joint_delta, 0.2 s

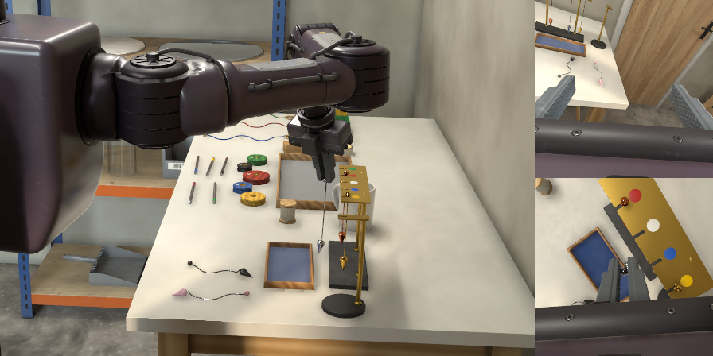R joints 94 55 -96 79 -72 -12 -47, 624 -381 203, 35 -12 -93, -34 -94 0, 9. L joints 69 65 -94 94 -23 61 -119, 461 129 216, -13 -98 -17, -96 8 28, 110. Torso joints 769. Camera -949 -570 750, 93 18 -33, 20 -98 3

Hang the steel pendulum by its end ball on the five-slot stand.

R511520486518499507503497 L500499500499500500500500
